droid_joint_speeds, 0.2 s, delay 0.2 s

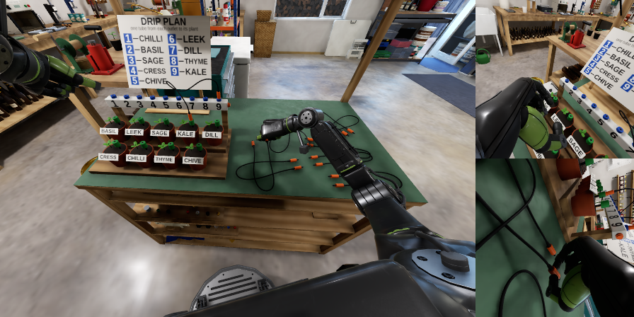R joints 41 40 -26 86 74 -66 -74, 597 -249 25, 53 -4 -85, 16 99 5, 2, tips 17 33 107, 19 56 108, 7 45 63, -10 41 56, -22 41 51. L joints 75 42 -33 111 38 -108 102, 563 254 324, 58 -40 -71, -57 -82 0, 19, tips 16 -23 106, 17 -71 108, 7 -43 74, -10 -41 66, -21 -39 59. Torso joints 376. Base. Camera 101 -16 493, 65 -14 -74, -21 -98 0

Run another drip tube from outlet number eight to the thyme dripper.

[-0.24, 0.02, 0.44, 0.08, 0.61, 0.10, -0.07, 1.00, 0.001, 0.005, 0.000, 0.002, -0.007, -0.003, 0.000, 0.000, 0.000, 0.004, 0.008, -0.003, 0.000, 0.000, 0.000, 0.00, 0.00, 0.00, 0.00, 0.00, 0.00, 0.00, 0.80, 0.000, 0.000, 0.000, 0.000, 0.000, 0.000, 0.000, 0.000, 0.000, 0.000, 0.000, 0.000, 0.000, 0.000, 0.000, 0.000, 0.000, 0.000, 0.00]
